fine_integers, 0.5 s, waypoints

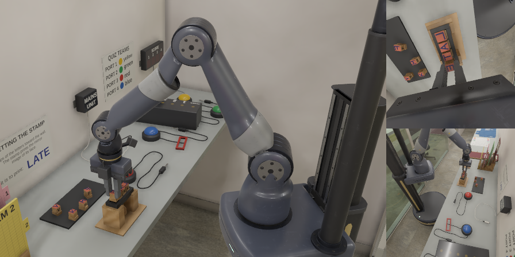R 469 -157 120, -1 -1 -100, -83 56 0, 18. Base. Camera 466 809 853, -21 -85 -48, -98 22 3
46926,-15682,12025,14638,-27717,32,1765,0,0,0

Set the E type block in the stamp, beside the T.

46939,-15765,10808,14638,-27724,43,0,1,0,0
